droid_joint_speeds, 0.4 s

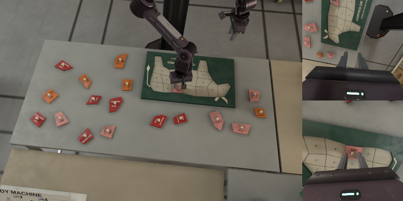R joints 92 -3 -121 57 -64 17 -36, 557 8 45, 0 0 -100, 18 -98 0, 30. L joints 148 49 -133 122 -76 32 -113, 406 241 292, 0 -1 -100, -100 -8 0, 30. Torso joints 742. Base. Camera 1293 -131 1345, -44 -1 -90, -3 100 1

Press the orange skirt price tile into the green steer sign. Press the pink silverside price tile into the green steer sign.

[0.14, 0.06, 0.08, 0.13, -0.11, 0.04, 0.02, 0.73, 0.00, 0.00, 0.00, 0.00, 0.00, 0.00, 0.00, 0.72, 0.000, 0.000, 0.000, 0.000]
